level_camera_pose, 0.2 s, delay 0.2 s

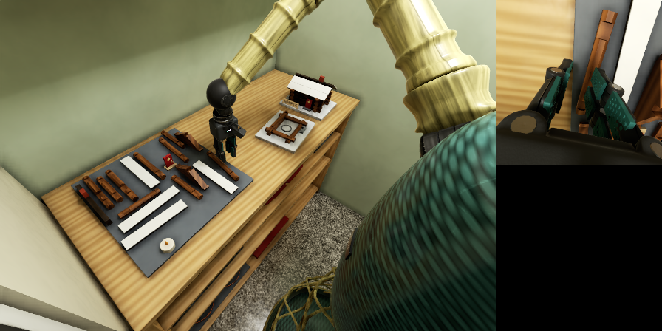R -67 565 599, 1 100 1, -80 1 -60, 29. Base. Camera 639, 2 73 69, 100 -3 0
R483641400501600501420501440029 B500500500

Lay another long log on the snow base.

R480645396500600500425500434029
